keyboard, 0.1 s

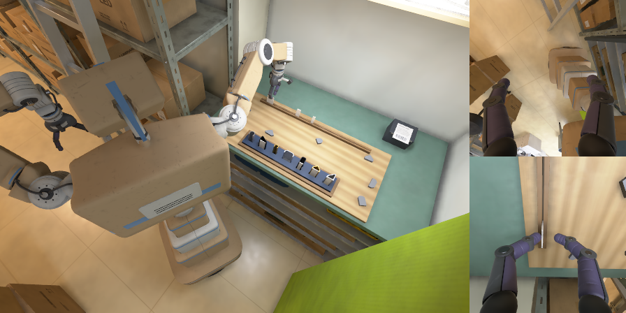R 215 871 944, 0 100 -1, -57 -1 -82, 21, tips 0 -19 146, 0 18 147. L -627 724 521, 0 100 0, 89 0 45, 126, tips 0 75 146, 0 -74 147. Base. Camera 979, 0 85 53, 100 0 0

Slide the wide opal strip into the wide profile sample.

R> a2 f1 w6 x1
